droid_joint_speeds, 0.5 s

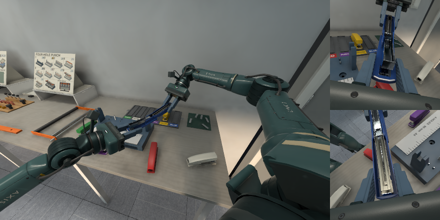R joints 99 58 -99 75 -36 89 90, 483 -265 1059, -19 73 -66, 97 26 1, 30. L joints 60 31 -71 112 -111 24 -2, 440 -102 1046, 25 -94 -21, -97 -26 0, 34. Torso joints 394. Base. Camera 107 -44 1341, 72 -41 -55, -49 -87 0

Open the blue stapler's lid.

[0.01, -0.01, 0.01, -0.06, 0.01, 0.06, -0.02, 0.63, 0.00, 0.00, 0.00, 0.00, 0.00, 0.00, 0.00, 0.82, 0.000, 0.000, 0.000, 0.000]
